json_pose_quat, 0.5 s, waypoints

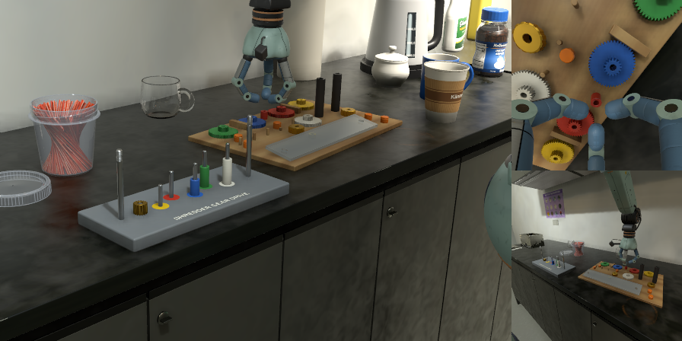R 589 23 45, 1 0 -100, 98 19 1, 21, tips 0 -18 132, 16 9 133, -16 9 133. Base. Camera -505 1048 447, 69 -64 -34, -67 -74 3
{"arm": {"position": [0.589, 0.023, 0.045], "rotation": [0.003, 0.638, 0.770, 0.003], "gripper": 0.021, "thumb": [0.000, -0.018, 0.132], "index": [0.016, 0.009, 0.133], "middle": [-0.016, 0.009, 0.133]}, "base": [0.000, 0.000, 0.000]}

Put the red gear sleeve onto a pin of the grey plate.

{"arm": {"position": [0.589, 0.023, 0.016], "rotation": [0.004, 0.638, 0.770, 0.004]}}
